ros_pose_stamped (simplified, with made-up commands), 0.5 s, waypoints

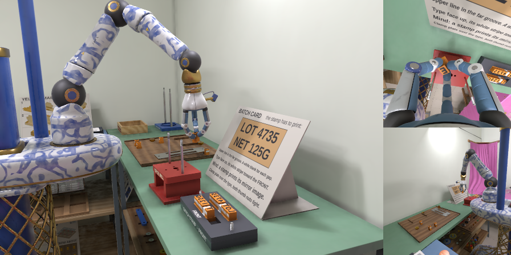R 475 -155 187, 8 3 -100, -24 -97 -5, 14, tips 0 -18 146, 7 4 142, -16 9 146. Base. Camera 102 -1217 422, 31 93 -18, 95 -32 -3
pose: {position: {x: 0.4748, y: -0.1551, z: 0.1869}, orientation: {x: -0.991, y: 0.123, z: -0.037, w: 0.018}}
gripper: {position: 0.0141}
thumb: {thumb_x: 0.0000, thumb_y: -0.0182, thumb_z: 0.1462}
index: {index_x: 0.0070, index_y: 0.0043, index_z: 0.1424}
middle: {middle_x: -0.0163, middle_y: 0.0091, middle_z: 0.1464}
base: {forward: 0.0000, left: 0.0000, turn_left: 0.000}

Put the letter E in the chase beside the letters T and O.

pose: {position: {x: 0.4679, y: -0.2689, z: 0.1969}, orientation: {x: -0.964, y: 0.260, z: -0.042, w: 0.028}}
gripper: {position: 0.0002}
thumb: {thumb_x: 0.0000, thumb_y: -0.0095, thumb_z: 0.1421}
index: {index_x: 0.0055, index_y: 0.0031, index_z: 0.1412}
middle: {middle_x: -0.0089, middle_y: -0.0018, middle_z: 0.1413}
base: {forward: 0.0000, left: -0.0005, turn_left: 0.000}
